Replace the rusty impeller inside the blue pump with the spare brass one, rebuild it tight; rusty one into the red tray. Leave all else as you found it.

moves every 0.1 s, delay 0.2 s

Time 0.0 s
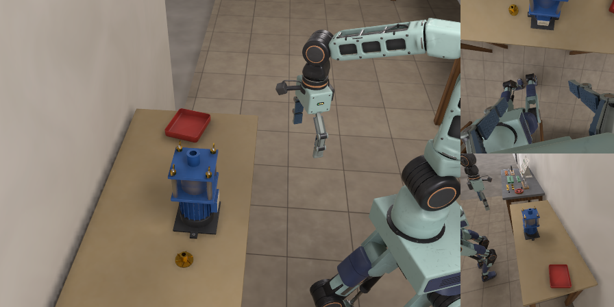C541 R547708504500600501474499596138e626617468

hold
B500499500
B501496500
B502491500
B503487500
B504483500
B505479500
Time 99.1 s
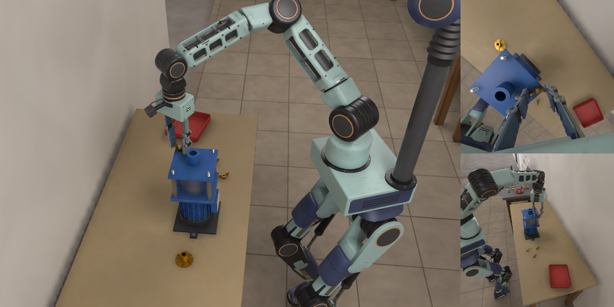C541 R456732527499600501412499547040e532648571

R500500498499449498500e492519512
R500500498499448498500
R500500498499449498500e491519509
R500500498500450498500
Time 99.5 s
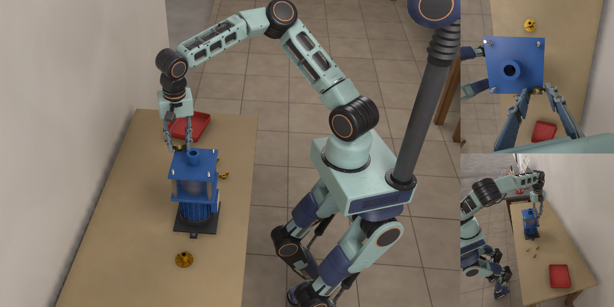C541 R456732527499600501404499472040e530655576

R500500498500449499500e492517506
R500500498500449499500
R500500498500449499500e492517504
R500500497500450499500
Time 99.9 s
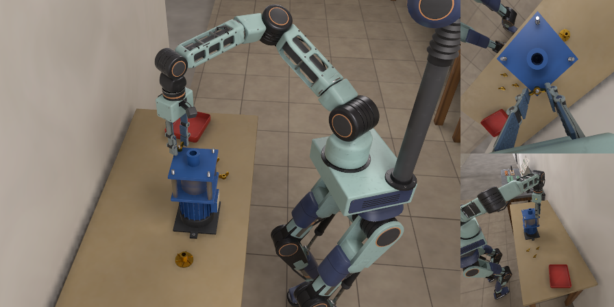C541 R456732528499600500459500409040e527664581

R500500497500456499500
R500500497500466499513e494511502
R500500498500480500500
R499500499500493500500
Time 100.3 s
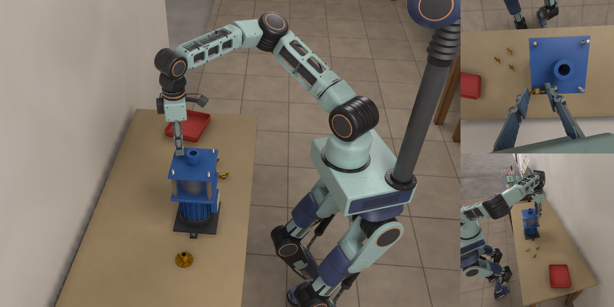C541 R456732528500600500526500403040e524670583

hold
R500500500500503500500
R501500500500518500500
R501500500500534500500
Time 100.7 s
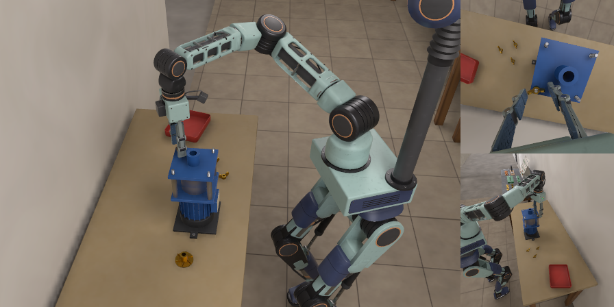C541 R456732527500600500537500407053e524670583

R500500500500545500500e504488495
R500500500500551500500
R500500501501554501500e505485494
R500499501501555501500
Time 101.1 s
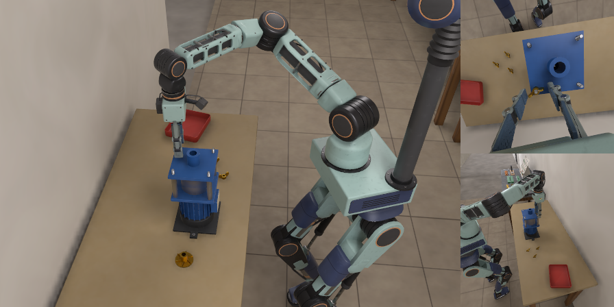C541 R456732527500600500484500401053e526665581

R500500500500554501500
R500500500500554500500e506485492
R500500500500555500500
R500500500500554501500e506484490
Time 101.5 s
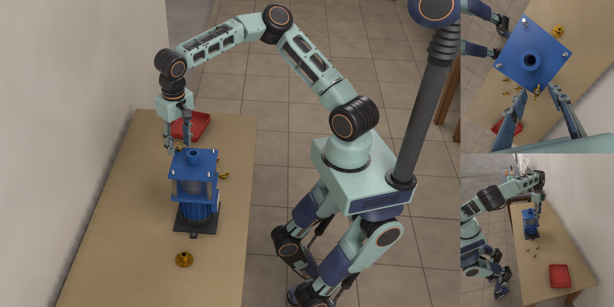C541 R456732527500600500423500437053e528659578

R500499500500554501500
R500500500500554500500e505484488
R500500500500555500500
R500500501501555500500e505485486
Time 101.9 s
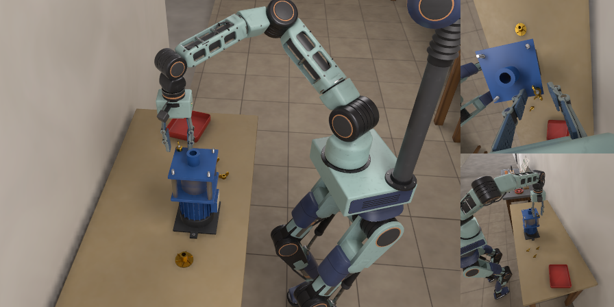C541 R456732527500600500401500513053e531652574

R500499501501554501500
R500500500500555501500e505486485
R500500500500555500500
R500500500500555500500e504488484
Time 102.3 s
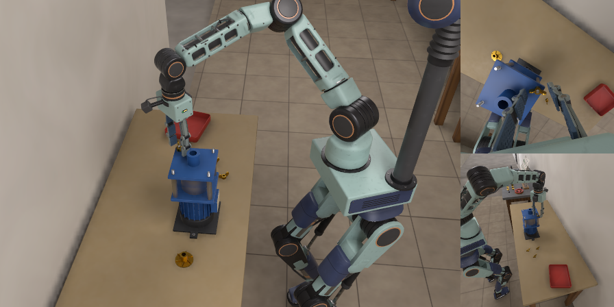C541 R456732527500600500443500582053e533645567

R500499500501554501500
R501499500501554501500e504489485
R500499500500554501500
R500500501500554500500
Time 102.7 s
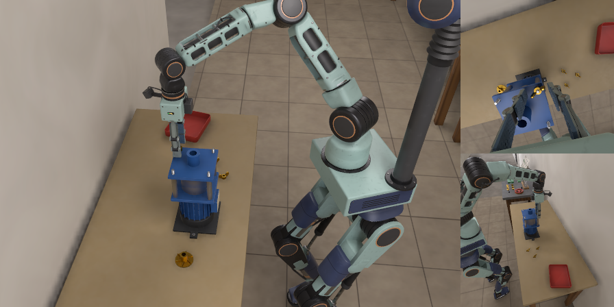C541 R456732527500600500521500598053e535639560

R500500500500555500500
R500500500500553501500e503494486
R500500500500554501500
R500500500500554500500
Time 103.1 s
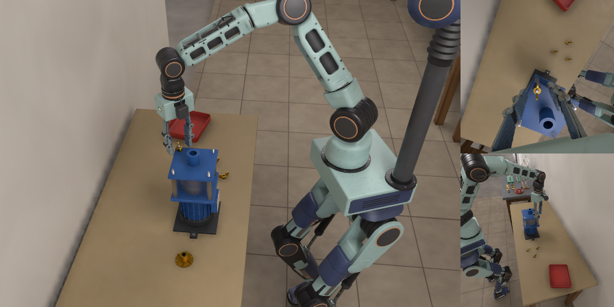C541 R456732527500600500586500550053e536635553

R500499500501554500500e501494487
R500500500501554500500
R500500500500555501500
R500499500500552501500e502497489
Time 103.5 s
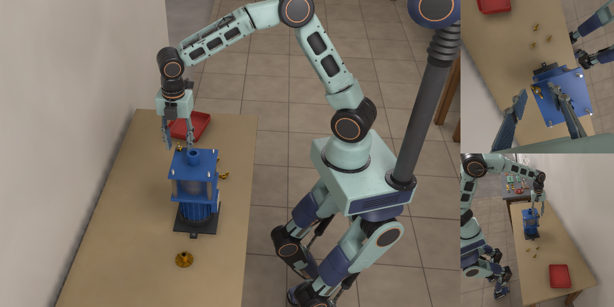C541 R456732527500600500592500462053e537632545

R500499500500546500500
R500500500500537500500
R500500500501521500500
hold
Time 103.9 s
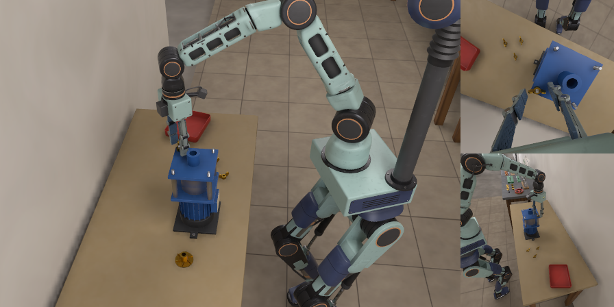C541 R456732527500600499542499409053e538631541

hold
R500500500500499500476
hold
hold
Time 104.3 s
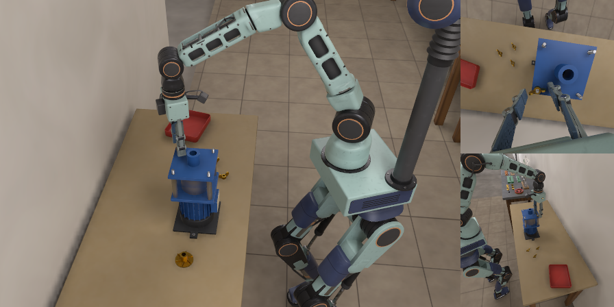C541 R456732527500600500531500405053e538631540

hold
hold
hold
hold
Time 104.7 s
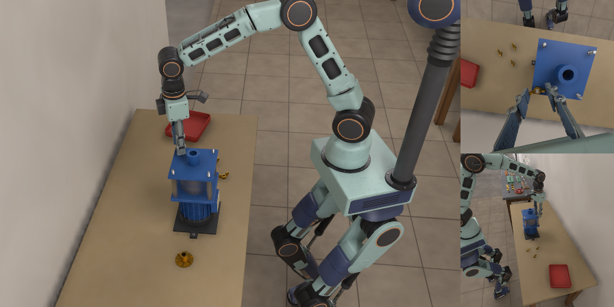C541 R456732527500600500532500405040e538631540

hold
R500501500500483500500
R500501500500465500500
R500501500499454500500
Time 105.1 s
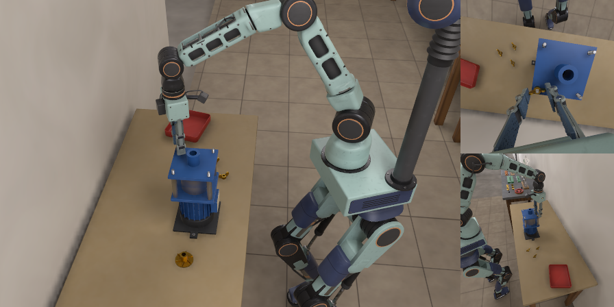C541 R456732527500600500535500406040e538631540

R500501500499449499500
R500501500500446499500
R500501500500445499500e497505515
R500501500499445499500
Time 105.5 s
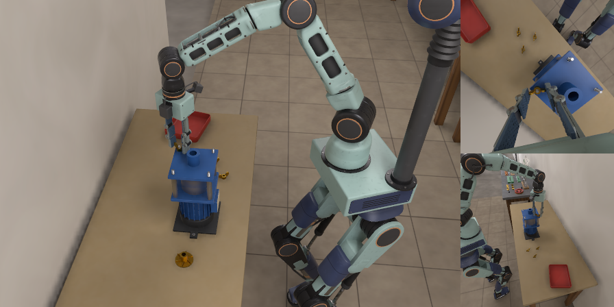C541 R456732527500600500587501452040e538631543

R500501500499446499500
R500501500500445498500e496508516
R500501499500446498500
R500501499500446498500
